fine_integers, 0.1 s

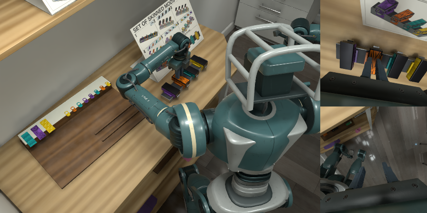R 302 -262 1004, 0 0 -100, 49 -87 0, 50. L 488 131 872, 1 1 -100, 65 -76 0, 13. Base. Camera -421 374 1876, 59 -9 -80, -20 -98 -3
30230,-26186,100437,30356,7914,29,4964,48794,13145,87206,-29444,-10864,-119,1261,0,0,0

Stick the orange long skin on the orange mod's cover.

30238,-26165,100419,30354,7913,29,4964,49930,13996,87106,-29439,-10873,-143,1261,1,4,0
